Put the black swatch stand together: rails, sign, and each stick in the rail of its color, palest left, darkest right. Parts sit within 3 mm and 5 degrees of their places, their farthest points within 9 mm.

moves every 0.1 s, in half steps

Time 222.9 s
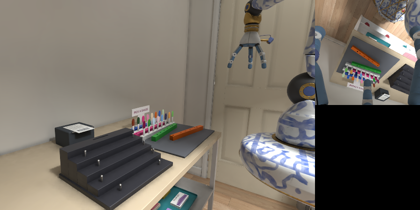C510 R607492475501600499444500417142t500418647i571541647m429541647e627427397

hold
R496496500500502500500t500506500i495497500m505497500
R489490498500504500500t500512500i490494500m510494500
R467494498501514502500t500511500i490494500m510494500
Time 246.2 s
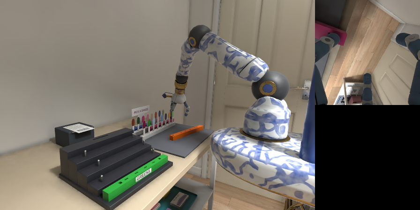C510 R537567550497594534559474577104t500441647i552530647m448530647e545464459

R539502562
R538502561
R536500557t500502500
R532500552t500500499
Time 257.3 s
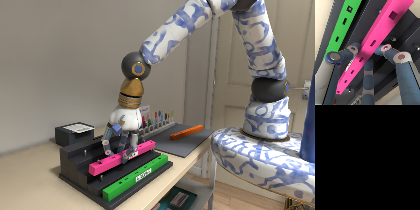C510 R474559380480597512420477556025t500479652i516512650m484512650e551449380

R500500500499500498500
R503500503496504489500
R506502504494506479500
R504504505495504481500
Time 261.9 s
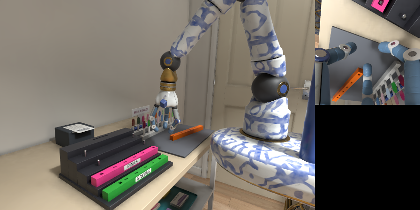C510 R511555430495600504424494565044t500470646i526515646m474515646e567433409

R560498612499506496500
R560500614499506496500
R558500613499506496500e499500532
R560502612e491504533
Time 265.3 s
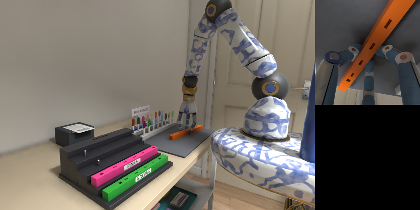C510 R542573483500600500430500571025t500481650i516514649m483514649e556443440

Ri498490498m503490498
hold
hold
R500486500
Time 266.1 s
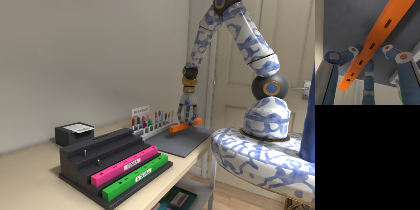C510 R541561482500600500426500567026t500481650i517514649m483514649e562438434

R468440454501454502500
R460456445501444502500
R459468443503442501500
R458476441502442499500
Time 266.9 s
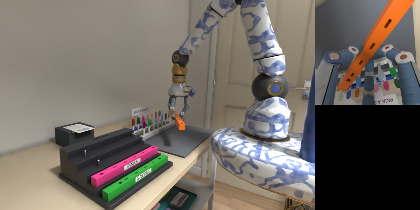C510 R523549458498600502401498489026t500481650i517514649m483514649e572431422

R458488441503442501500
R461490442503442501500
R461490442502440499500
R460492440502440499500
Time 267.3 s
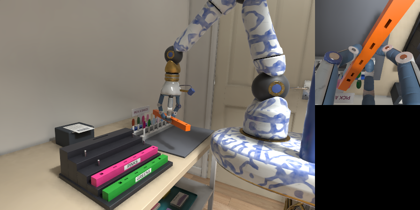C510 R514547446497600503415499448026t500481650i517514649m483514649e572431419

R460492440503442501500
R460492440503442501500e487504483
R461494442503440501500e485506482
R458494441503440501500
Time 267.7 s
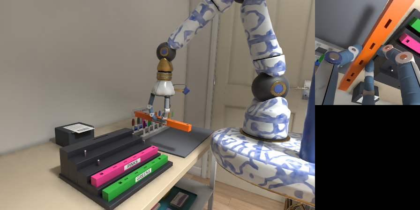C510 R505546434495600504445501416026t500481650i517514649m483514649e569432416

R459494443504442499500
R459494443504442499500
R460496440504440500500
R460496440504440500500
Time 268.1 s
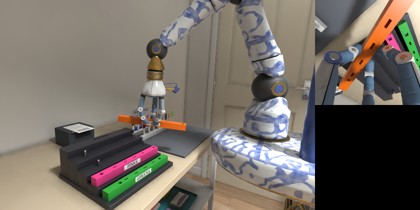C510 R496545422495600505486504401026t500481650i517514649m483514649e565434413

R460496440504440500500
R458498441504442500500
R461500442504442500500
R461502442504440499500
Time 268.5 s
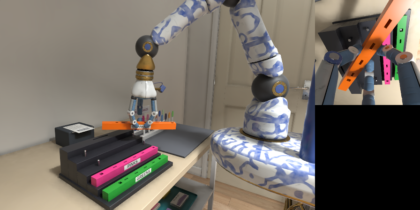C510 R487545410494600506529507405026t500481650i517514649m483514649e559436411

R461502442504440499500
R461506442504442500500
R461510442504442500500
R462520444506446500500
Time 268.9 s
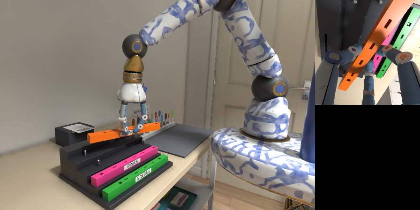C510 R477547398493600506567510426026t500481650i517514649m483514649e551441409

R466528451506452500500
R479532467503468501500
R491530488500486500500
R497518499
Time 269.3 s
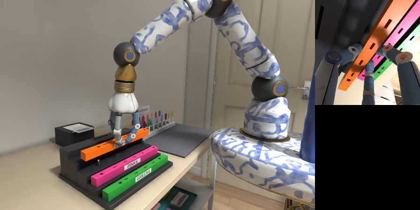C510 R473554393492599507580510441026t500481650i517514649m483514649e544446407

hold
hold
hold
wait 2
R502500499498498501500
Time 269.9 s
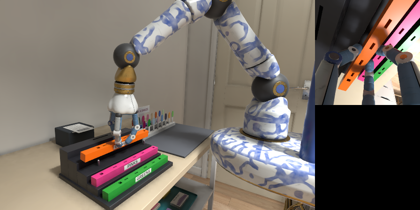C510 R473554393492599506580510441026t500481650i517514649m483514649e544446408

R504502499
R502504499
R500506500
R500510500
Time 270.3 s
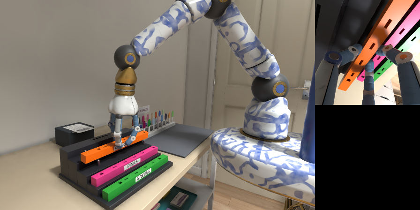C510 R473555392492599506580510441026t500481650i517514649m483514649e543447408

R500510500
R500508500
R500506500
R501506502
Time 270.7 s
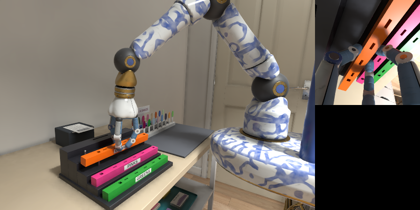C510 R473557392492599506580510441026t500481650i517514649m483514649e543447408

R501506502
R500504500
hold
hold
hold
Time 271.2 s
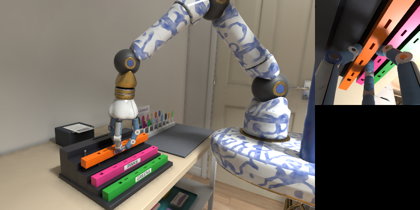C510 R473558392492599506580510441026t500481650i517514649m483514649e542448408

R502500499498502501500
R504496499497504503500
R502492499
R500488500
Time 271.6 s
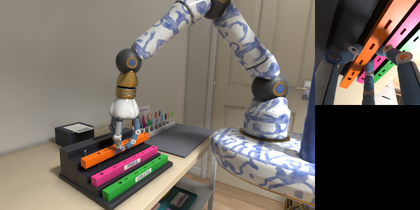C510 R474557392490599505579511440026t500481650i517514649m483514649e543447408

R500486500
R500486500
hold
hold
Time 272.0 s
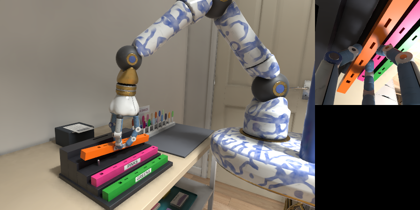C510 R474555392490599505579510439026t500481650i517514649m484514649e544446408

R499498498
hold
R499496498
R499488498
R499476498
R499464498503498497500e512492491
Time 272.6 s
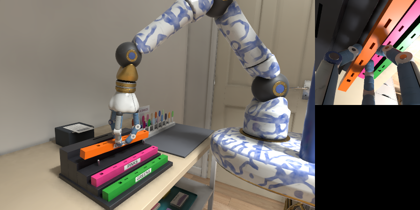C510 R474552392490599505579510440025t500481650i517514649m483514649e545445408

R500464500506498493500
R501490497508498493500
R499518498509500495500
R498530501
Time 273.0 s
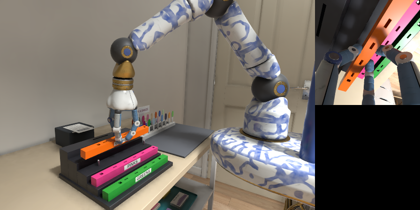C510 R473552392495599510580510441025t500481650i517514649m483514649e544446406

R500526500
R502514499
hold
hold
hold
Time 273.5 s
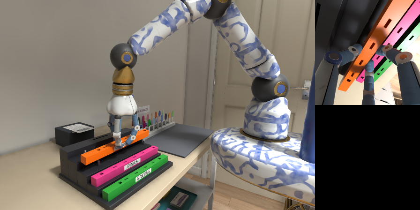C510 R474554392495599510580510441025t500481650i517514649m483514649e542448405

R501500502498500501500
R501504502494500502500
R501508502493500503500
R501510502
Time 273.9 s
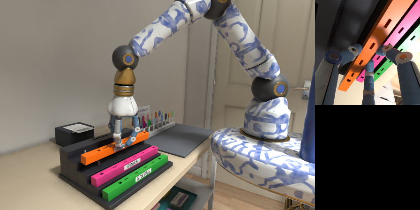C510 R474556392494600507580509440025t500481650i517514649m483514649e543447406

R501510502
R500510500
R500508500
R501508502
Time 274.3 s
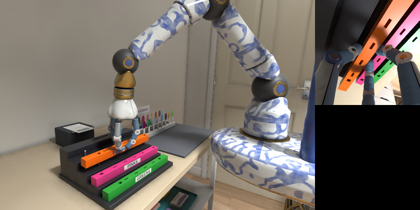C510 R474558392494600506580509440025t500481650i517514649m483514649e542448406

R501508502
R500508500
R500506500
hold
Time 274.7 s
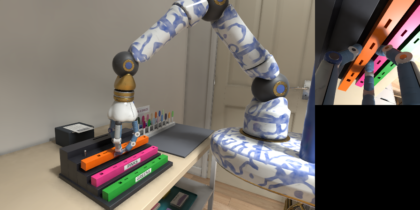C510 R474560392493600506580509440025t500481650i517514649m483514649e541449406

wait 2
Rt500508497i499495499m502495499
Rt500501500i499500500m501500500
Rt500499500i501500500m499500500
Rt500499500i502501500m498501500
R502490499t500498499i503501499m497501499
R502480499t500498499i503501499m497501499
R506478498t500493497i506501499m494501499
